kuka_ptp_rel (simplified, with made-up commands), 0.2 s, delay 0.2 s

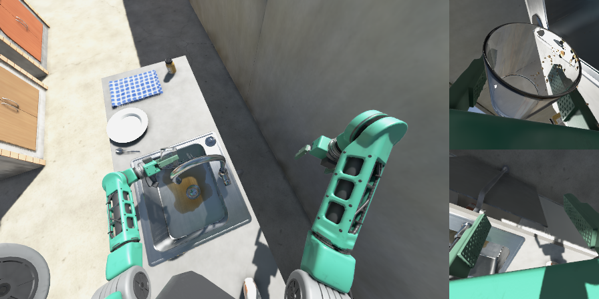R joints -5 3 72 34 126 140 131, 540 -185 271, 0 0 -100, 0 -100 0, 104. L joints 60 -54 50 78 102 -96 -21, 333 352 119, 86 -41 -32, 3 66 -75, 76. Torso joints 520. Base. Camera 249 27 807, 32 17 -93, 48 -88 0

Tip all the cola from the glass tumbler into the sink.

R: PTP_REL {A1 0.01, A2 -0.03, A3 1.09, A4 -1.07, A5 -0.01, A6 0.00, A7 -0.01}
L: PTP_REL {A1 -0.19, A2 -1.25, A3 1.25, A4 0.39, A5 -0.64, A6 0.43, A7 18.83}
L: GRIP(66.4)
SET_torso({t1 -3.1})
